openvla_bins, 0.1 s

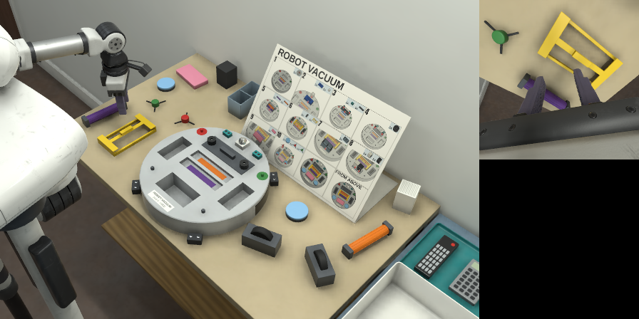R -333 -159 1574, 0 69 72, 3 72 -69, 45. Base. Camera 1906, 0 -70 -72

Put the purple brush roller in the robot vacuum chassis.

119 124 134 128 114 113 105 128 128 128
